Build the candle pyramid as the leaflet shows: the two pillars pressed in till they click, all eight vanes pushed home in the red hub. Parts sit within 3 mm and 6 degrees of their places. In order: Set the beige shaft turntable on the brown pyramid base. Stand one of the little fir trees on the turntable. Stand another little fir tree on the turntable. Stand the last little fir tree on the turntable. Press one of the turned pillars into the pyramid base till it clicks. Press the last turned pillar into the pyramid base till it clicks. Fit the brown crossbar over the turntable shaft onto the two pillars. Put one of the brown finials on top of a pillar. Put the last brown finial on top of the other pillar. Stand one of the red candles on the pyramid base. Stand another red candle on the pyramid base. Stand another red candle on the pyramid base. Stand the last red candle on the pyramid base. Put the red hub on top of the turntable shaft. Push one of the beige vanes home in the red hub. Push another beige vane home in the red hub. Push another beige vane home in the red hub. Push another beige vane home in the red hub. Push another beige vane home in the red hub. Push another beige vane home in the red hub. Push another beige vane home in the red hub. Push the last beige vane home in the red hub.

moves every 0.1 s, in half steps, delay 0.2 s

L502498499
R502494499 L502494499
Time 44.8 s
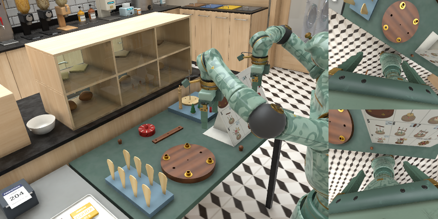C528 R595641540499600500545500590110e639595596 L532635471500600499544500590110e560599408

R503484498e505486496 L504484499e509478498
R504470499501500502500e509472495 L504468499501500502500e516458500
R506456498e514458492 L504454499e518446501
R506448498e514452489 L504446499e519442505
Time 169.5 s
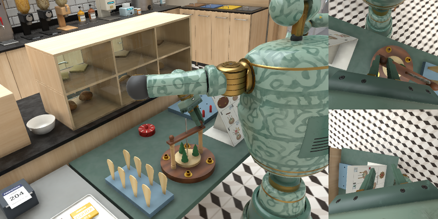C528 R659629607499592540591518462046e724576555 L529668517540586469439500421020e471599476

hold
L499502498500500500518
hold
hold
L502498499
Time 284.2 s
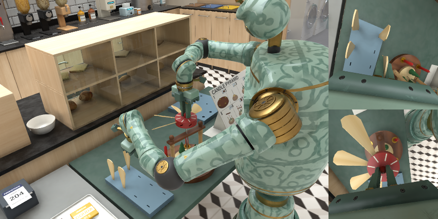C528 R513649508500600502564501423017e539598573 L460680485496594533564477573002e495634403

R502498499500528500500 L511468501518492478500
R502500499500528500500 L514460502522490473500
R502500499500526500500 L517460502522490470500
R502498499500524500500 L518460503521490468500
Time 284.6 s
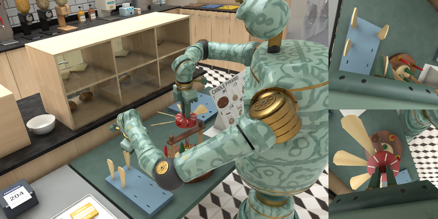C528 R513649508500600502544501410017e539600573 L461676485504591541557465574002e494633400

R502498499500522500500 L518460503519492467500
R502498499500514500500 L520460502519492467500
L520460502518492468500
L521460501518494468500
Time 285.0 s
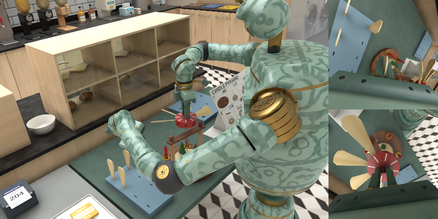C528 R513649508501600501530501405017e539601573 L465669486519583552544445571002e494633398

L524460501517494466500
L526462500515494465500
L528464500515496465500
L533466499515498465500
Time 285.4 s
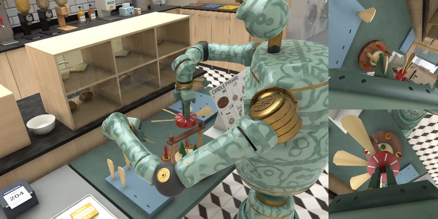C528 R513649508501600501528501404017e539601573 L470659487536567565522427564002e495633395

L536470500514498463500
L538480500513498464500
L541490500513498464500
L541498503513500464500
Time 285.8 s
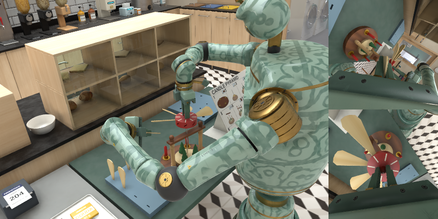C528 R513649508501600501528501404017e539601573 L476653487549550572500418557002e497636393

L539504507511502463500
R501500502 L536508510510504464500
L530508509509504470500
L525506508507502477500
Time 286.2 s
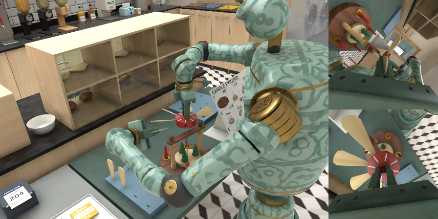C528 R513649508501600501528501404017e539601573 L484653487558532575481416551002e500641393

L520502509506500485500
L512500506502500493500
hold
hold
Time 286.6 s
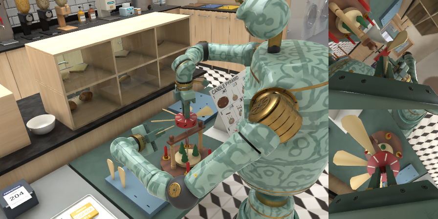C528 R513649508501600501528501404017e539601573 L489654489564517575467418547002e503645395

hold
L508500504500502500500
L513500507502502499500
L516500510
L515498509
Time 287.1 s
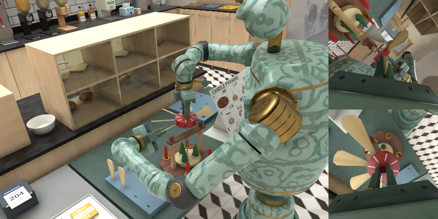C528 R513649508501600501528501404017e539601573 L490654490565516575466418547002e503645395

L517498512
L521500514
L522500515
L521498514
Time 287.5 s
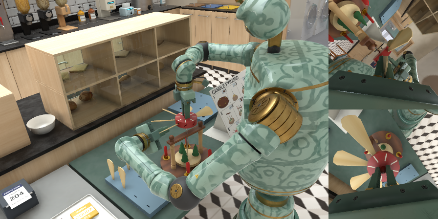C528 R513649508501600501528501404017e539601573 L493654492565515574466418546002e504647396

L513498510
hold
hold
L505500503500500500528
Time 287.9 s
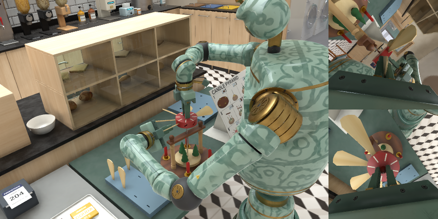C528 R513649508501600501528501404017e539601573 L496654495565516574466418547002e505648396

hold
hold
hold
hold
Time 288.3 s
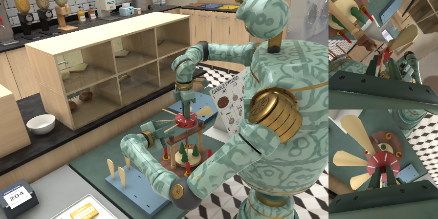C528 R513649508501600501528501404017e539601573 L497654495565516574466418547030e505648397

hold
L498492484
L494484467
L488476446
L486472437500500503500
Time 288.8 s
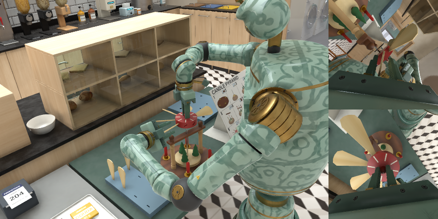C528 R513649508501600501528501404017e539601573 L497653493565516575466418547030e505648396

L483478444498498514500
L480488459497494528500
L474494467496492537500
L466500471496492539500
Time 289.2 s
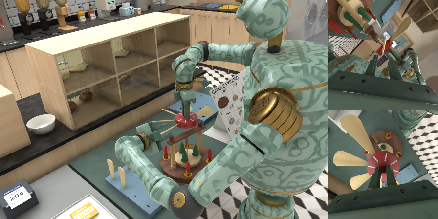C528 R513649508501600501528501404017e539601573 L492649481561523576474416547030e504643383

L460504473496492539500
L458508477494494538500
L458510480493496539500
L457512481491496540500
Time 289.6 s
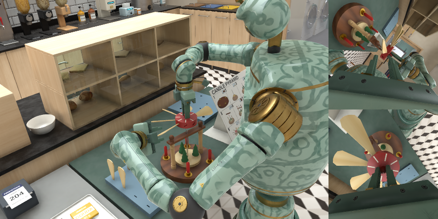C528 R513649508501600501528501404017e539601573 L485650475548541578495413549030e504640377

L455514482490496539500
L453516483490498539500e496494498
L453518486488498540500e497496502
L456520487486498540500e497496502
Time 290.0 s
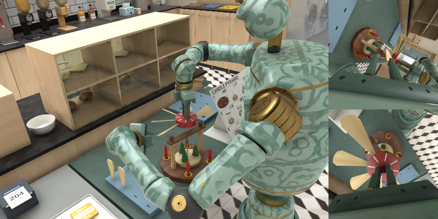C528 R513649508501600501528501404017e539601573 L476652472534555576515417554030e503637376

L456518487486500540500
L457522488484502538500
L456524489483502537500
L457526491483502537500
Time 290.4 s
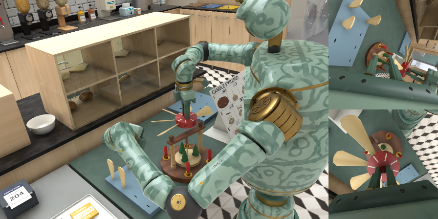C528 R513649508501600501528501404017e539601573 L465657469514571569540432562030e502636377

L460528491483502537500
L461530493480504536500
L464532493479504535500
L465534495479504535500
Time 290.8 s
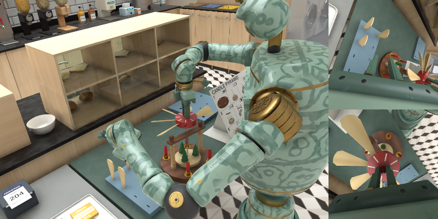C528 R513649508501600501528501404017e539601573 L457662467498579561555450567030e501636378

L471538495478504533500
L473538498475504533500
L479538499475506530500
L482534499478506527500
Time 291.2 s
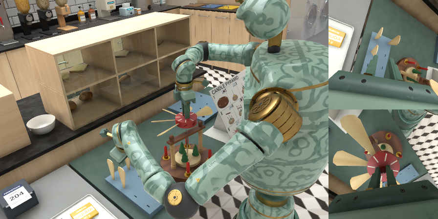C528 R513649508501600501528501404017e539601573 L450670466480585548566476571030e501638381

L487530500483504521500
L493526501487502513500
L497514502493500508500
hold
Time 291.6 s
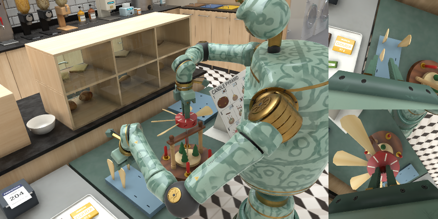C528 R513649508501600501528501404017e539601573 L446676466466587537571498570030e501640384

L502500499
hold
hold
hold
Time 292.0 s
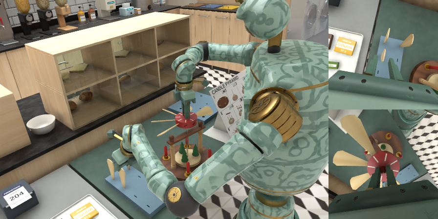C528 R513649508501600501528501404017e539601573 L446678466464587535571501570030e502641385

L497514502
L495530507499500498500
L492546509
L490552510
L490556510
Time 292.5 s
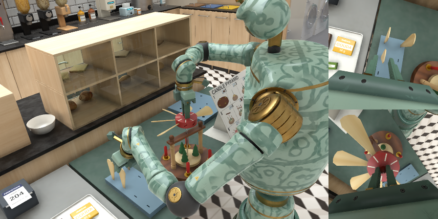C528 R513649508501600501528501404017e539601573 L446681467465587535571501570030e502642386

L490556510
L492550509
L495538507
L498520504
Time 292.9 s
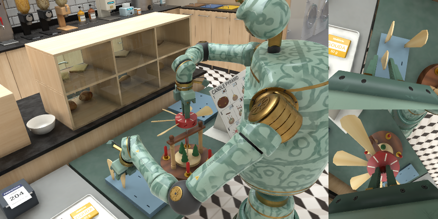C528 R513649508501600501528501404017e539601573 L443694469465587535571501570030e504646392

hold
hold
L500498500500498500470
hold
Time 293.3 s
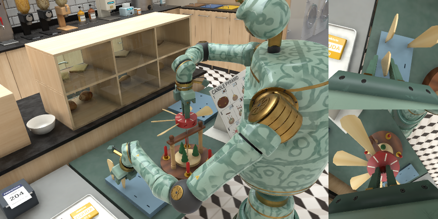C528 R513649508501600501528501404017e539601573 L442698470465587535572501570030e505646393

hold
hold
hold
hold
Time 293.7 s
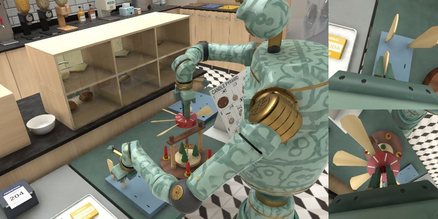C528 R513649508501600501528501404017e539601573 L442698470465587534571501571002e504646393

R500498500501510502500 L500484500
R500498500500520500500 L500468500
R502498499500524500500 L502450499
R502498499500526500500 L502442499502498499500
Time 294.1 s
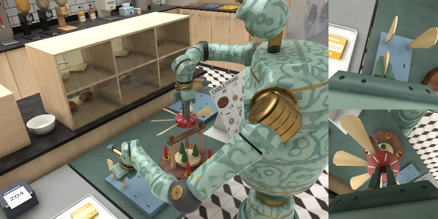C528 R513649508500600501521501402017e539602573 L442695470465587534571501570002e504646392

R502498499500528500500 L504446502510496490500
R500500500500528500500 L508454504519494482500
R500500500500528500500 L515458506525492477500
R499498498501530502500 L521460507526490474500
